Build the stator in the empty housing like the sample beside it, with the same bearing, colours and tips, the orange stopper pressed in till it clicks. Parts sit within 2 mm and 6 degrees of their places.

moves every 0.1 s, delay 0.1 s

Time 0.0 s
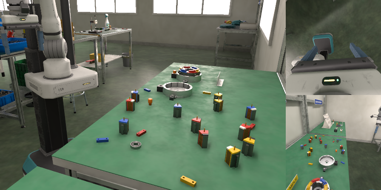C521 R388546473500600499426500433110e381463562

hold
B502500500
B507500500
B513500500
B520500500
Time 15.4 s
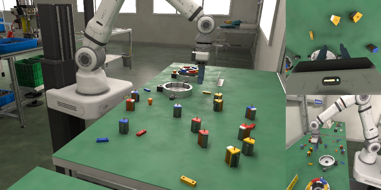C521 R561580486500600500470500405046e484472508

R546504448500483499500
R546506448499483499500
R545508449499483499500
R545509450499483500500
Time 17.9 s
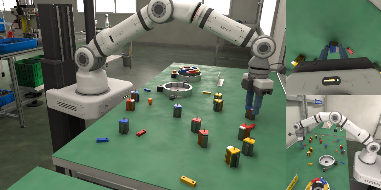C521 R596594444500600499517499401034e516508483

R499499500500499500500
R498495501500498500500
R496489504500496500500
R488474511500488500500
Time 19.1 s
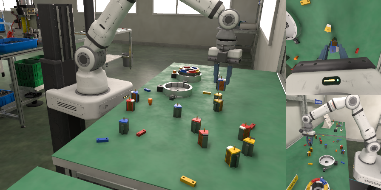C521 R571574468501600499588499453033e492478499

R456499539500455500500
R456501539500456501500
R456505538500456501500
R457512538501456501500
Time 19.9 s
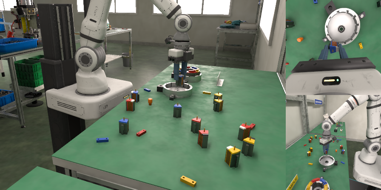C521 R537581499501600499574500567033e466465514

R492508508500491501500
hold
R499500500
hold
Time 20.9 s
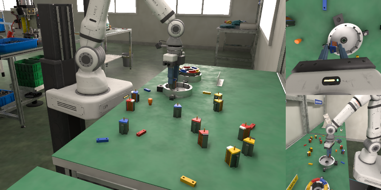C521 R532587503501600499562500579033e466465515

R500505500
R500506500
R500505500
R500505500
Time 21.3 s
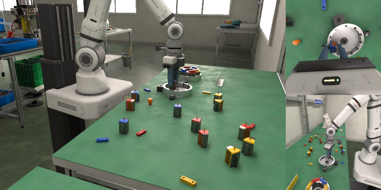C521 R532589503501600499562500579033e467465515

R500505500
R500505500
R500505500
R500505500
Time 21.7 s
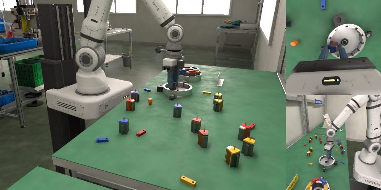C521 R532591503501600499562500579033e469465515

hold
hold
hold
R500500500500500500510
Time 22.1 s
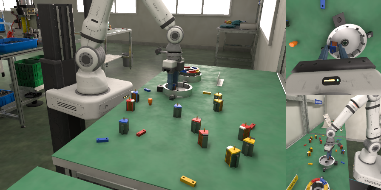C521 R532592503501600499562500579033e470466515

R500500500500500500507
hold
hold
R500499500
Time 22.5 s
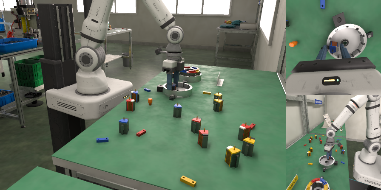C521 R532592503501600499562500579043e470466515

R500494500
R500488499
R501478497
R503472493500501500500
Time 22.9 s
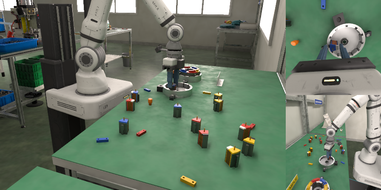C521 R533588503501600499562500579040e467465515

R509476482500502500500
R515487469500503500506
R522496454500505501500
R526499445500506501500
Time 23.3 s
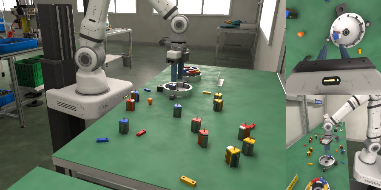C521 R538581491501600500565500576041e468465512

R529500440500506500500
R530501438500506500500
R530502438500506500500
R530503438499507500500
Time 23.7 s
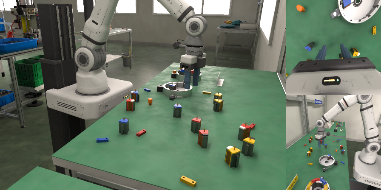C521 R549581466500600500571500570046e480472500

R530504438499507499500
R529505438499506499500
R529505438500506500500
R530505438499506500500
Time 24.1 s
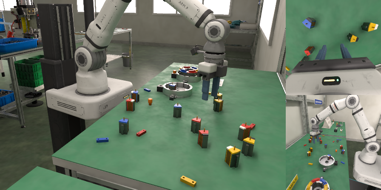C521 R560583440500600500577500563046e491482486

R530505439499507500500
R529505441499506499500
R525505449500505499500
R520505460500504500500
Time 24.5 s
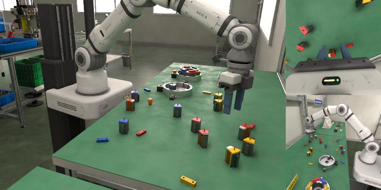C521 R570584419500600500582500557046e499495475

R513504475499503500500
R507502487
R502500496
hold
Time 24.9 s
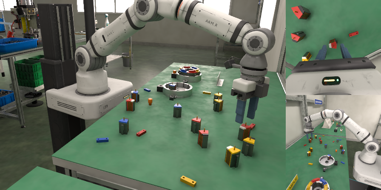C521 R574585409500600500584500554046e505506467

hold
hold
R500504501
R500508501
R500514500
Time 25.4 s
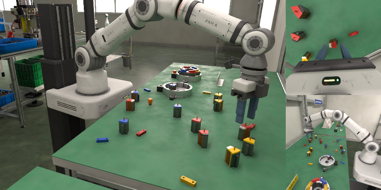C521 R575587409500600499584500555046e505507467

R500516500
R500515500
R500512500
R499507500
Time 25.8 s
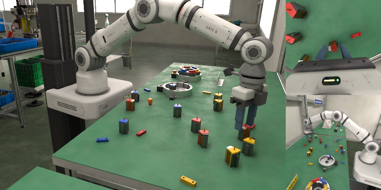C521 R575593409500600499584500555046e506509466

R499504500500500500460
R500501500500500500460
R500500501500500500460
R500500500500500500460
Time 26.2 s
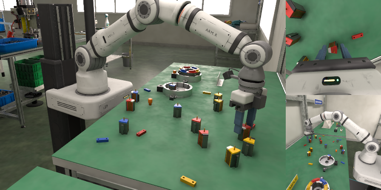C521 R575594409500600499584500555039e506509466

R500499500500500500465
hold
hold
R499495502500501500500
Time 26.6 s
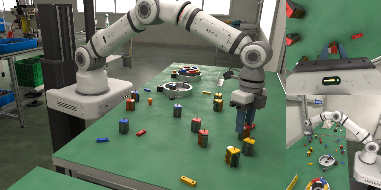C521 R575594409500600500584500555033e506509466

R497488506500504500500
R493474517500512499500
R488462530500522499500
R481456545500532500500
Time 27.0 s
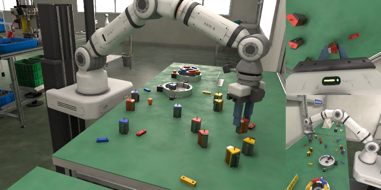C521 R572586416501600500592499540033e502500471

R476460556500540501500
R474473562500544501500
R474486564500546500500
R474495564501547500500
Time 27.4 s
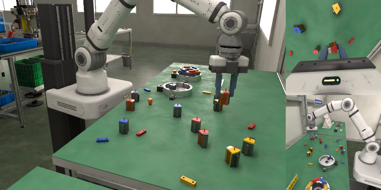C521 R563574440501600499598499482033e490481487

R473498564501547500500
R473499564501546500500
R473499564500546500500
R474499564501546501500
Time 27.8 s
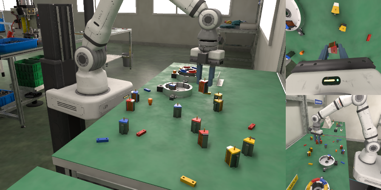C521 R553574466501600499567498426033e479471501

R474499563501546501500
R475500562501545500500
R476501558500543500500
R480505547500535500500
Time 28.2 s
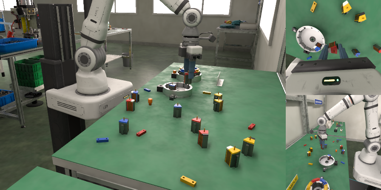C521 R543574491501600499510499401033e468465512

R486511533501525500500
R493520518501514500500
R497525508
R499521502
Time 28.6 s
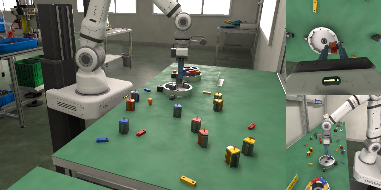C521 R540582501501600500486500401033e468465514

R500513501
R500505500500500500500
hold
hold
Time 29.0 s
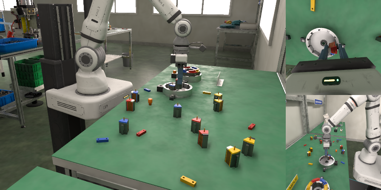C521 R540585501501600500486500401033e470466514

hold
R499500500
R498501501
R498502501
R499503500
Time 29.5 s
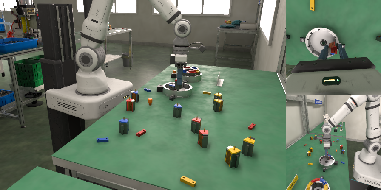C521 R539586501501600500486500401033e470466514

R499504500
R499505500
R500505500
R500505500
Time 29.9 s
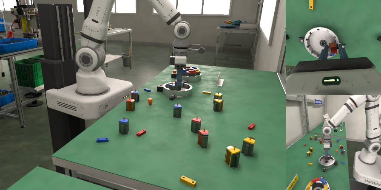C521 R539588501501600500486500401033e472466514

R500505500
R500505500
R500505500
R500504500
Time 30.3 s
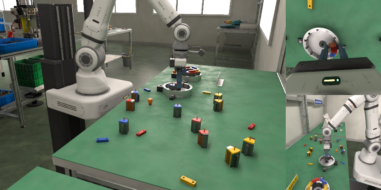C521 R539590501501600500486500401033e473467513

R500504500
R499505500
R499504500
R500502500
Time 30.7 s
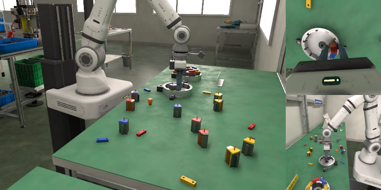C521 R539592501501600500486500401033e475468513

hold
hold
R500500500500500500510
R500500500500500500507
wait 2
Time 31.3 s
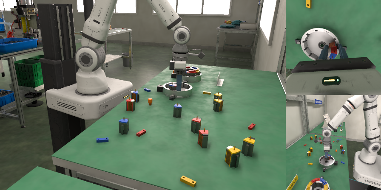C521 R539592501501600500486500401037e475468513

R500497500
R500492500
R500483499
R500474498500501500500
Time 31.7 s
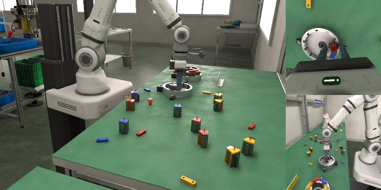C521 R539591501501600500486500401040e474467513

R501473489500502499500
R501481476500504500500
R503491460500507500507
R504497446500510501500
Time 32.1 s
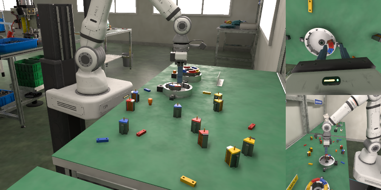C521 R539581494501600500482500402040e468466512

R504500437500511500500
R504500432500511500500
R504501432500512500500
R504502431499512500500
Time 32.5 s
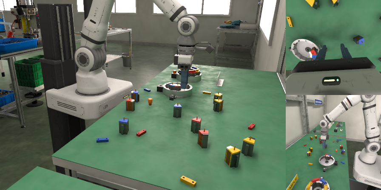C521 R540581469501600500467501406047e474469501

R504504431499512500500
R504505431499512500500
R504507433499512501500
R504508436499511500500
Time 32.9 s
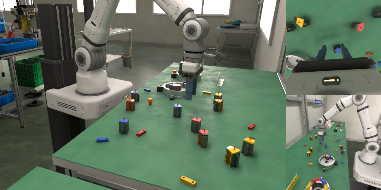C521 R541582441501600500451501413047e480476487

R504508447499509500500
R503507462500507500500
R502505478
R501503490499502500500
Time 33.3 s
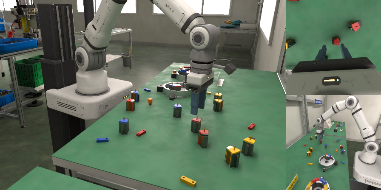C521 R542585421500600500441501419047e484482477

R500501497
hold
hold
R500504500
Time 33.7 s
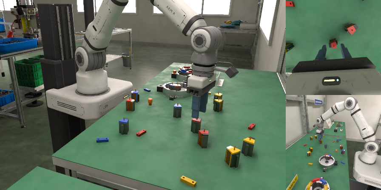C521 R542586419500600500441500420047e484483476

R500508500500501500500
R500513500
R500516500500501500500
R500516500500501500500
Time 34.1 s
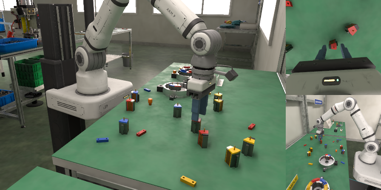C521 R542589419500600500440500420047e485484476

R500512500
R500507500
R500504500500500500460
R500502500500500500460
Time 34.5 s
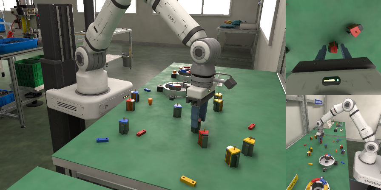C521 R542594419500600500439500421047e486485474

R500500500500500500460
R500499500500500500460
R500499500500500499463
hold
